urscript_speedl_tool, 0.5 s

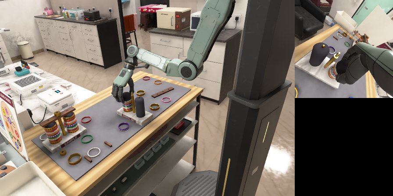R -166 606 1034, -1 100 0, -64 -1 -77, 54, tips 21 15 148, 27 89 150, 5 87 150, -16 82 145. Base. Camera 723, -4 51 86, 100 7 0

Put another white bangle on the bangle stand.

speedl(in_tool([0.000, 0.000, -0.013, 0.00, 0.00, 0.00]), a=5)
rq_move(127)
set_thumb([0.001, -0.013, 0.001])
set_index([0.000, 0.010, 0.002])
set_middle([0.000, 0.008, 0.001])
set_ring([0.000, 0.004, 0.000])
set_base([0.000, 0.000, 0.000])
